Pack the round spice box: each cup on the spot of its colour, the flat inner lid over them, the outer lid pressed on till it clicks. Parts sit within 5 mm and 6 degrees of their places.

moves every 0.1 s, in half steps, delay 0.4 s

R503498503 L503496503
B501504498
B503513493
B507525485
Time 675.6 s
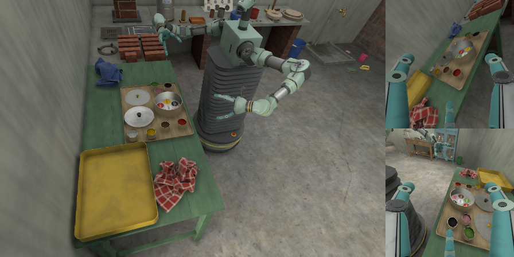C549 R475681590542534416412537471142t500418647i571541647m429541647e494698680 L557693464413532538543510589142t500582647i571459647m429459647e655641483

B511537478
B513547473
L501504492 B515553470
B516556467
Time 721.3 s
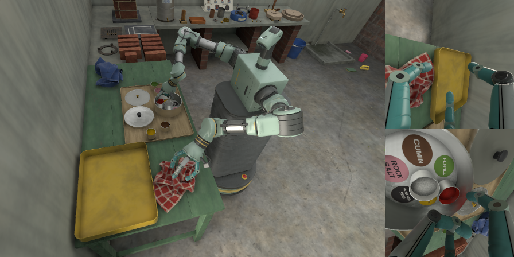C549 R470737518457590510413456521063t500529602i539523647m461522646e503654578 L504696355449569449470430435080t500548647i542476647m458476647e594621368

R463528618
R465528614500498503500
R470524599
R477516579
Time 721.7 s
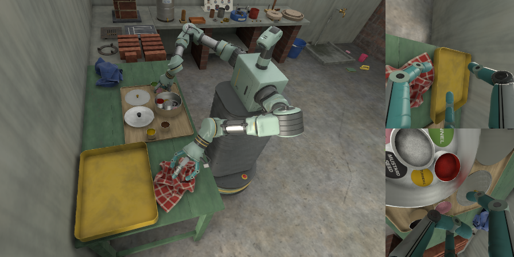C549 R463735537458590510412457521063t500529602i539523647m461522646e510655593 L504696355449569449470430435080t500548647i542476647m458476647e594621368

R484508551
R492502531
R498500513
R501498504
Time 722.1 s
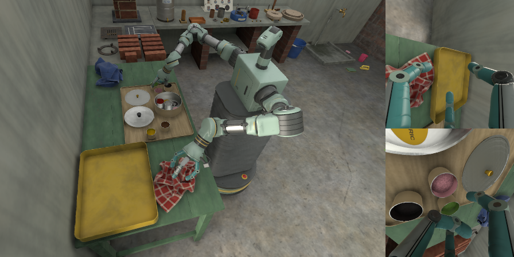C549 R456740558457590510413456521063t500529602i539523647m461522646e519660606 L504696355449569449470430435080t500548647i542476647m458476647e594621368

hold
hold
hold
hold
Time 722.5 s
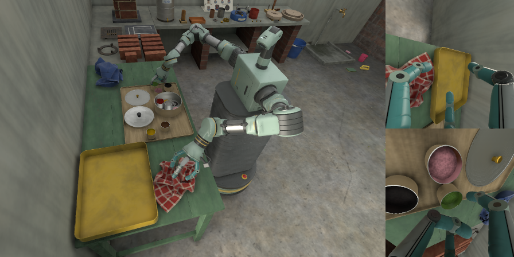C549 R454742566457590510413456520063t500529602i539523647m461522646e522662610 L504696355449569449470430435080t500548647i542476647m458476647e594621368

R501496499
hold
R501496499
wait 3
R501510499
R503524497500500497500
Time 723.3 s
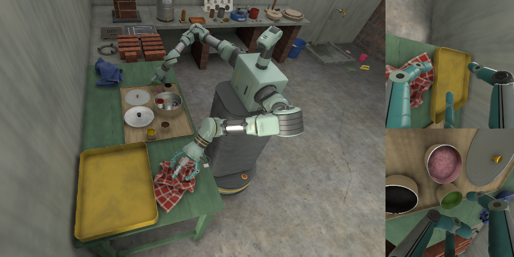C549 R454742566457590510413456520063t500529602i539523647m461522646e522662610 L504696355449569449470430435080t500548647i542476647m458476647e594621368

R503534497
R501532499
R501524499
R501516499
hold
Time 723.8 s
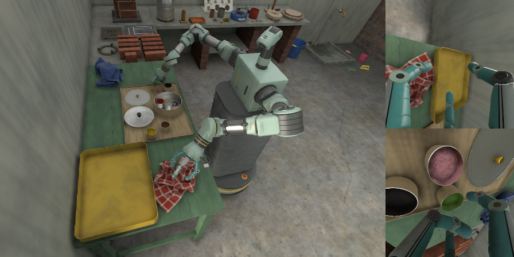C549 R454744565457590510412456520063t500529602i539523647m461522646e521663609 L504696355449569449470430435080t500548647i542476647m458476647e594621368

R503502500
hold
hold
Ri495497500m504497500
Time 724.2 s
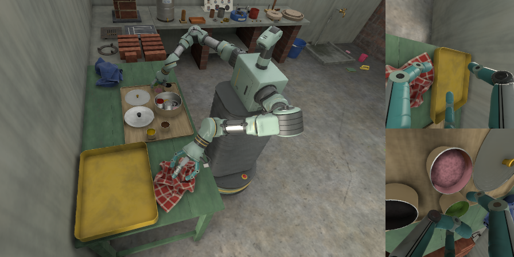C549 R454749565458590510412457520063t500529602i539523647m461522646e520665608 L504696355449569449470430435080t500548647i542476647m458476647e594621368

hold
hold
hold
Ri498499499m504499500
Ri497498499m506499500
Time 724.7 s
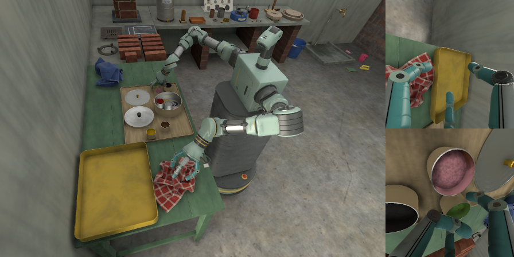C549 R454750565458590510412457520062t500529602i538522647m462522647e520665608 L504696355449569449470430435080t500548647i542476647m458476647e594621368

Ri496498499m507498500
Ri494499499m507498500
Ri493500499m507498499
Ri492500498
hold
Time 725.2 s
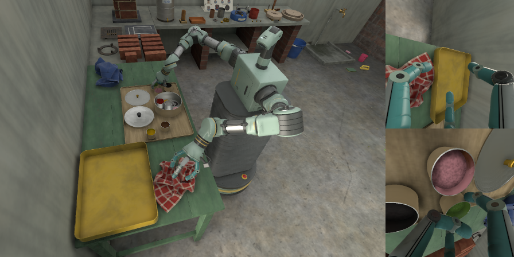C549 R454750565458590510412457520057t500529602i536519647m465520647e520665608 L504696355449569449470430435080t500548647i542476647m458476647e594621368

hold
R503478500
R503454500
R506424489499492501500
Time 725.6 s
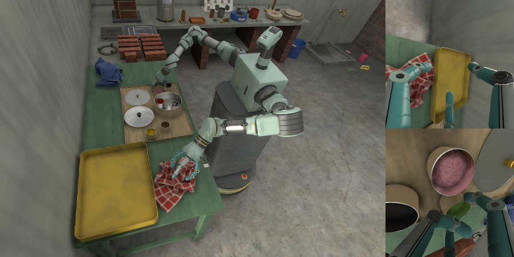C549 R454750565458590510412457520056t500529602i535519646m466520647e520665608 L504696355449569449470430435080t500548647i542476647m458476647e594621368

R511408477500480500500
R520414459500468500500
R525432443501460501500
R528454429501456501500
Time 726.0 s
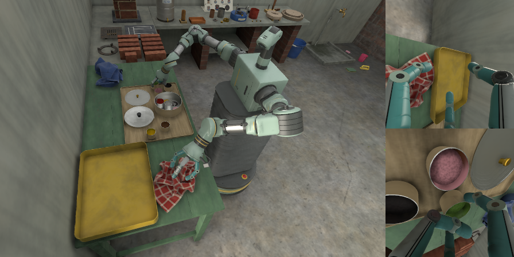C549 R454747565458590510412457520056t500529602i535519646m466519647e520664608 L504696355449569449470430435080t500548647i542476647m458476647e594621368

R529466424500456500500
R529476421500456500500
R529482421500456500500
R529490418499454501500
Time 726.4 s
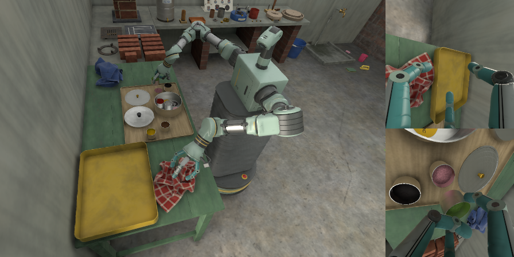C549 R457731556456590501410456501056t500529602i535519646m466519647e523658611 L504696355449569449470430435080t500548647i542476647m458476647e594621368

R529494418497454500500
R528498420499456499500
R526498418500456500500
R526502418500456500500
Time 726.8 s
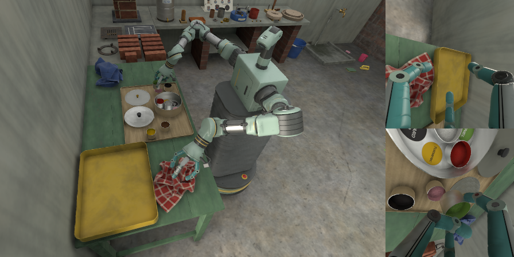C549 R462727541458590489414456475056t500529602i535519646m466519647e521655608 L504696355449569449470430435080t500548647i542476647m458476647e594621368

R526504418499456501500e470492457
R525504422499464501500e469494453
R523502432499474501500
R519502452500486500500
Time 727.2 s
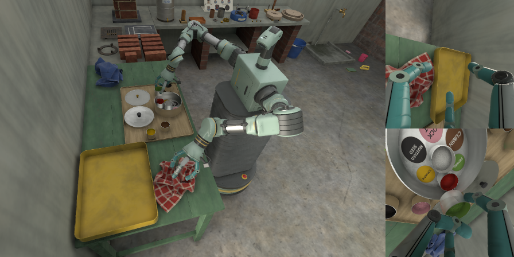C549 R467727525463590476425456451056t500529602i535519646m466519647e516654602 L504696355449569449470430435080t500548647i542476647m458476647e594621368

R512500471
R507498486
hold
hold
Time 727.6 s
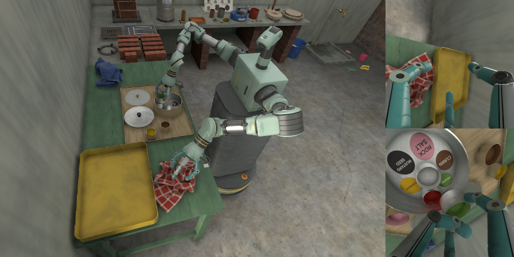C549 R472728510469590469437456436056t500529602i535519646m466519647e511653594 L504696355449569449470430435080t500548647i542476647m458476647e594621368

hold
hold
hold
hold
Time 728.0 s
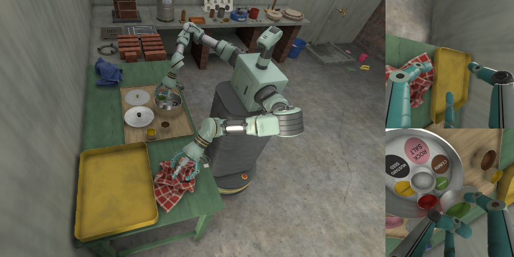C549 R473728508469590468438456435056t500529602i535519646m466519647e509653591 L504696355449569449470430435080t500548647i542476647m458476647e594621368

R503498503
R501498504
hold
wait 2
R503512500
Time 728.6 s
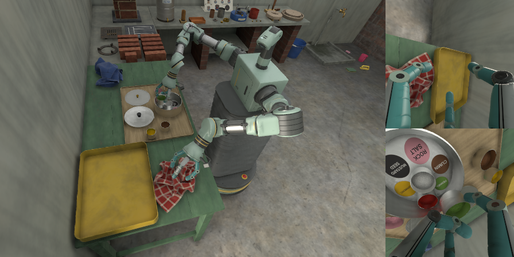C549 R473729508469590468438456435056t500529602i535519646m466519647e509653591 L504696355449569449470430435080t500548647i542476647m458476647e594621368

R501530499
R500542497
R499544496
R497550497
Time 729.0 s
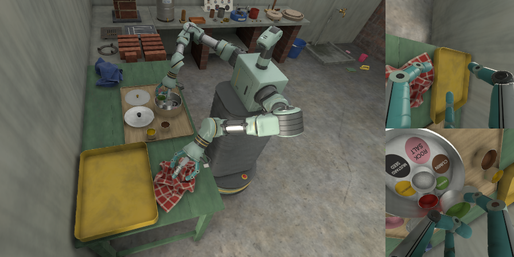C549 R472729508469590468438456435056t500529602i535519646m466519647e509653591 L504696355449569449470430435080t500548647i542476647m458476647e594621368

R501556499
R503554500
R503544500
R501530501
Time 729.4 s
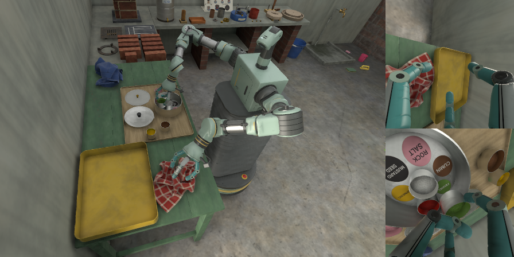C549 R472735508469590468438456435056t500529602i535519646m466519647e508657590 L504696355449569449470430435080t500548647i542476647m458476647e594621368

R503518503
R503508503
hold
hold
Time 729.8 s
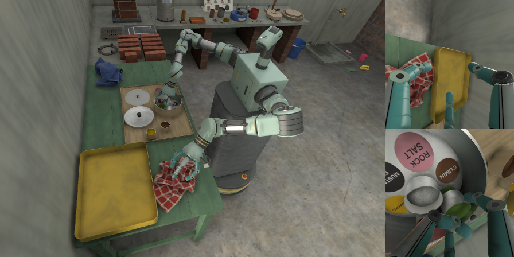C549 R472746507469590468438456435056t500529602i535519646m466519647e506664588 L504696355449569449470430435080t500548647i542476647m458476647e594621368

hold
Ri506503500m496502500
Ri510506500m493504500
Ri513508499m491505500
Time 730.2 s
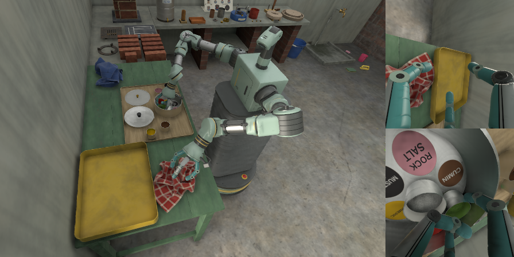C549 R472749507469590468438456435056t500529602i535519646m466519647e506666588 L504696355449569449470430435080t500548647i542476647m458476647e594621368

R501498501501500499500i506504500m496503500
Ri499500500m500500499
R501496499i493497501m504498499
R501498499i489495501m504498500
